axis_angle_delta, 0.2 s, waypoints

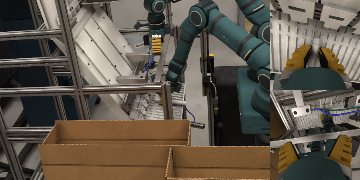R 510 -58 1098, 0 0 -100, 0 -100 0, 87. L 529 -149 787, 42 1 -91, 3 -100 0, 19. Camera 267 1509 1829, 20 -84 -50, -98 -16 -12

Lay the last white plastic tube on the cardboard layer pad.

right position: 0.0 0.0 0.0
left position: 0.0 0.0 0.0; rotation: -0.24 -0.64 -0.73 0.1; gripper: 1.5
